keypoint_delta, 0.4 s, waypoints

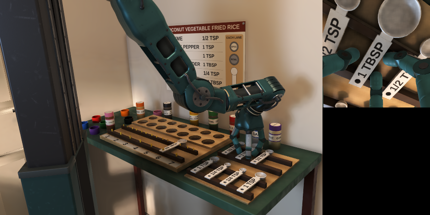R 267 451 908, 0 100 0, 68 0 -73, 33, tips 0 -35 152, 17 10 153, -18 10 152. Base. Camera 479, -2 28 96, 100 7 0

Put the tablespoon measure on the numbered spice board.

R500500500504500496496500505t500510500i499499499m499500499 B500500500
